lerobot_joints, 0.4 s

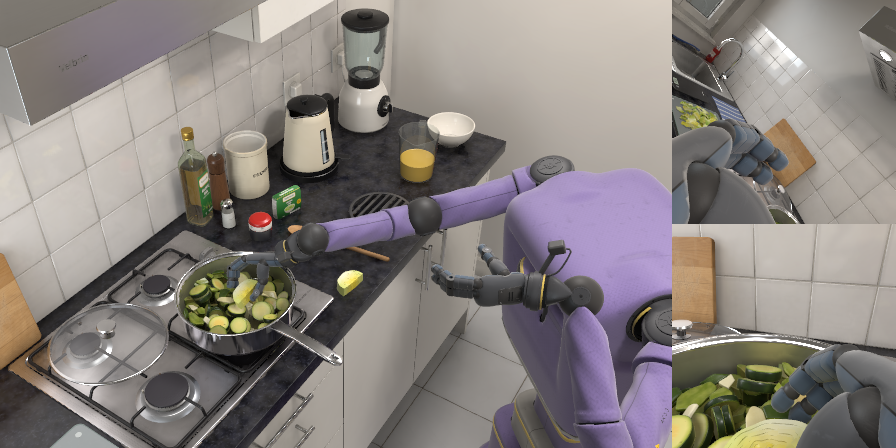R joints 79 10 -43 40 15 -52 86, 815 -218 1012, 52 37 -77, 66 -74 9, 46, tips 17 9 106, 26 71 107, 7 71 107. L joints 81 47 -28 137 -125 76 -44, 450 141 1335, 38 -92 -7, -92 -38 7, 83, tips 17 11 104, 26 -92 107, 7 -92 107. Torso joints 323. Camera 849 1027 2173, -15 -77 -62, -98 20 -1
{"right_j1.pos": 78.6, "right_j2.pos": 9.8, "right_j3.pos": -42.9, "right_j4.pos": 39.8, "right_j5.pos": 14.7, "right_j6.pos": -52.3, "right_j7.pos": 85.5, "right_grip.pos": 56, "right_thumb_x.pos": 16.8, "right_thumb_y.pos": 9.1, "right_thumb_z.pos": 105.7, "right_index_x.pos": 26.3, "right_index_y.pos": 71.0, "right_index_z.pos": 106.8, "right_middle_x.pos": 7.2, "right_middle_y.pos": 71.0, "right_middle_z.pos": 106.8, "left_j1.pos": 80.9, "left_j2.pos": 47.4, "left_j3.pos": -28.0, "left_j4.pos": 136.6, "left_j5.pos": -125.4, "left_j6.pos": 75.5, "left_j7.pos": -44.1, "left_grip.pos": 100, "left_thumb_x.pos": 16.7, "left_thumb_y.pos": 10.8, "left_thumb_z.pos": 104.2, "left_index_x.pos": 26.3, "left_index_y.pos": -91.7, "left_index_z.pos": 106.6, "left_middle_x.pos": 7.2, "left_middle_y.pos": -91.7, "left_middle_z.pos": 106.6, "t1.pos": 322.8}

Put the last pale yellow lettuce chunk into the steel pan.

{"right_j1.pos": 78.1, "right_j2.pos": 10.3, "right_j3.pos": -42.9, "right_j4.pos": 41.0, "right_j5.pos": 14.6, "right_j6.pos": -52.9, "right_j7.pos": 85.7, "right_grip.pos": 56, "right_thumb_x.pos": 16.2, "right_thumb_y.pos": 8.9, "right_thumb_z.pos": 105.7, "right_index_x.pos": 26.3, "right_index_y.pos": 70.8, "right_index_z.pos": 106.8, "right_middle_x.pos": 7.2, "right_middle_y.pos": 71.7, "right_middle_z.pos": 106.9, "left_j1.pos": 80.9, "left_j2.pos": 47.4, "left_j3.pos": -28.0, "left_j4.pos": 136.6, "left_j5.pos": -125.3, "left_j6.pos": 75.5, "left_j7.pos": -44.1, "left_grip.pos": 100, "left_thumb_x.pos": 16.7, "left_thumb_y.pos": 10.8, "left_thumb_z.pos": 104.2, "left_index_x.pos": 26.3, "left_index_y.pos": -91.7, "left_index_z.pos": 106.6, "left_middle_x.pos": 7.2, "left_middle_y.pos": -91.7, "left_middle_z.pos": 106.6, "t1.pos": 322.8}
